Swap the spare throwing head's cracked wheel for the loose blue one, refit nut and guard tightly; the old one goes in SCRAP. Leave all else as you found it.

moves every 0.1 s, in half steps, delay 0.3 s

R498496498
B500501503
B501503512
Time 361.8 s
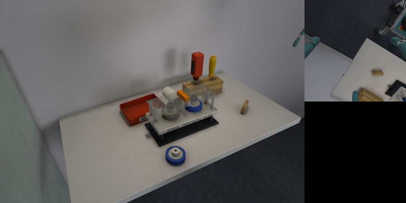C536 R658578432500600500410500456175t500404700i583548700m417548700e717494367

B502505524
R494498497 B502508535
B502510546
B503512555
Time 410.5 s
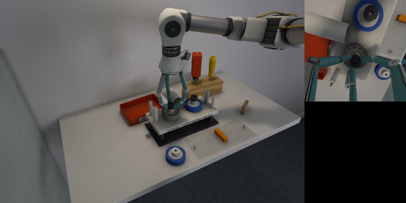C536 R512616405500600500522500403020t500485698i510513699m482503699e599555415

R501496494500480500500i480467485m541501484
R501496496500480500500
R501496496500480500500t499522492i480466485m541502485
R503496496500480500500
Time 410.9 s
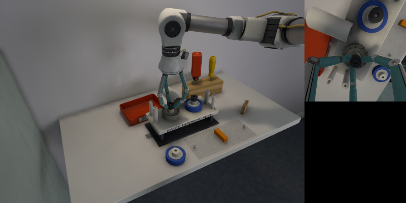C536 R512616405500600500532500405020t500485699i511513699m483503699e599555415

R505496497500480500500t499522492i473473485m535495485
R512496502502482500500i464485485m522488489
Ri458493484m511483492
Ri457497485m509480493
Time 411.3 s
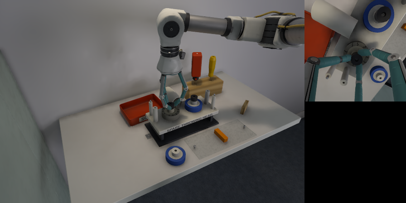C536 R510616404500600500543500410024t500486698i525496699m501516696e599555415

Rt500521492i457497485m510479492
R512496502m517479490
Rt501521492i463487485m524482488
R505496497500500498500t501521492i465482483m530485486
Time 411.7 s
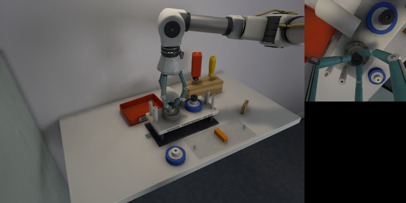C536 R511616405499600500548501412021t500485698i520505699m490512698e600554416

hold
hold
Rt501521492i467482484m532487486
Rt500490501i510506501m491505501
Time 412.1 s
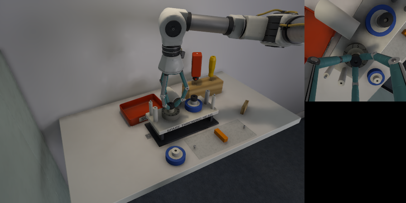C536 R512616405500600500548500412020t500485698i516508699m486508699e600554416

Rt500484503i514508503m486508503
Rt500484503i514509503m485508503
R502498498t500483502i514509502m485508502
Rt500483502i514509502m485508502
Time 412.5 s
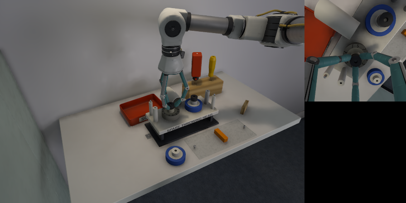C536 R512616405500600500548500412036t500476700i522512700m480512700e600554415

Rt500483501i514509501m485508501
Rt500485500i512507499m487508500
Rt500488499i509506498m489506499
Rt500488498i509506498m490506498
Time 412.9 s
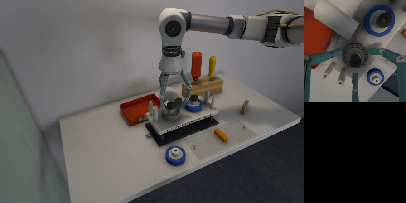C536 R512616405500600500548500412082t500453703i542524704m460523703e600554416

Rt500489498i510506498m490506498
Rt500490498i509505498m491505498
hold
Rm497502499
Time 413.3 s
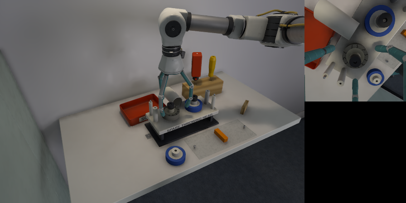C536 R512616405500600500548500412113t500436701i554532701m446531701e600554415

hold
R503498494i501500500
R509498481
R517500466
R525500451
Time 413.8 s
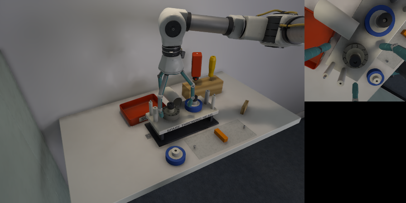C536 R512616405500600500548500412126t500431700i559534700m440535700e600554416

R531500444
R528498448
R521496455
R507496467
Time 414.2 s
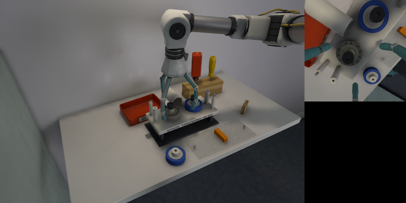C536 R516616399500600501548501412126t500431700i560534700m440535700e602553416

R496498473
R491498476
R492498474t500503500
R498496473t500506501
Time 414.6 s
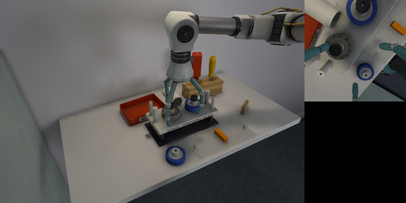C536 R518616393500600501548501412127t500429699i560534700m440535700e603553416

R504496472t500509501
R512496475t500512501
R519496479t500515501
R526498486t500516501
